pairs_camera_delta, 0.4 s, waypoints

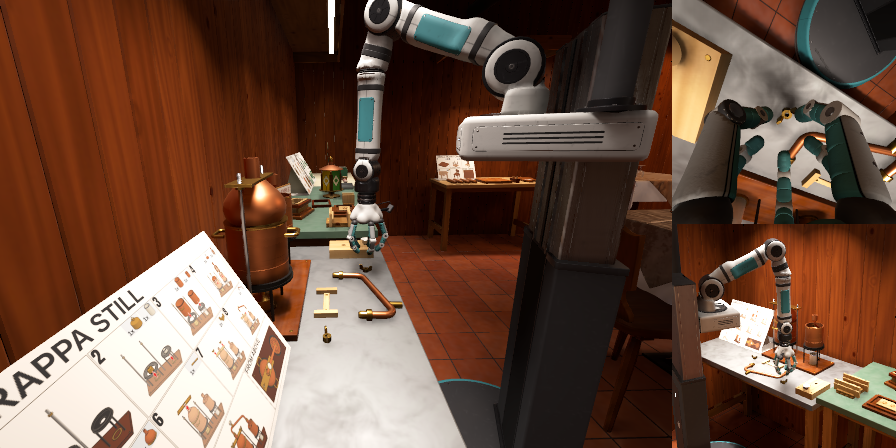R 100 76 1006, 2 96 26, -40 25 -88, 53, tips 0 -35 147, 33 -11 147, 20 28 147, -20 28 146, -33 -11 147. Base. Camera 425, -2 -96 -26

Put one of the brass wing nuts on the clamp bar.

position x=+0 y=+22 z=+4 rotation rx=-0.1 ry=-0.3 rz=-0.1 grip=-11 thumb thumb_x=+0 thumb_y=+6 thumb_z=+0 index index_x=-5 index_y=+2 index_z=+0 middle middle_x=-3 middle_y=-4 middle_z=+0 ring ring_x=+3 ring_y=-4 ring_z=+0 little little_x=+5 little_y=+2 little_z=+0 | base forward=+0 left=+0 turn_left=+0.0
